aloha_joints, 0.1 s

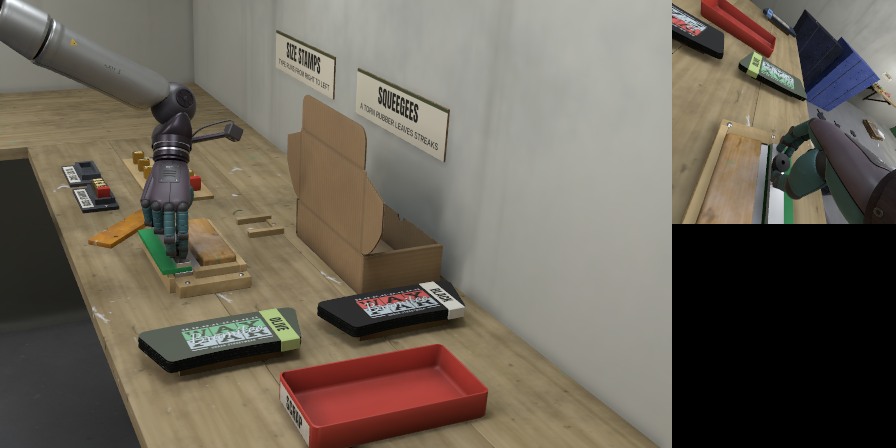R joints 12 50 28 76 -59 79 126, 618 -69 64, 0 0 -100, -7 -100 0, 28, tips 15 25 124, 24 69 126, 6 68 125, -10 43 56, -22 41 51. Torso joints 605. Base. Camera 676 -1388 631, 14 92 -37, 99 -13 4
[0.212, 0.873, 0.490, 1.320, -1.027, 1.382, 2.201, 0.29, 0.015, 0.025, 0.124, 0.024, 0.069, 0.126, 0.006, 0.068, 0.125, -0.010, 0.043, 0.056, -0.022, 0.041, 0.051, 0.605, 0.000, 0.000, 0.000]

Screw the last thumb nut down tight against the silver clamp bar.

[0.356, 0.727, 0.559, 1.620, -1.269, 0.949, 1.855, 0.30, 0.015, 0.025, 0.124, 0.024, 0.070, 0.126, 0.006, 0.068, 0.125, -0.010, 0.041, 0.062, -0.022, 0.039, 0.056, 0.605, 0.000, 0.000, 0.000]
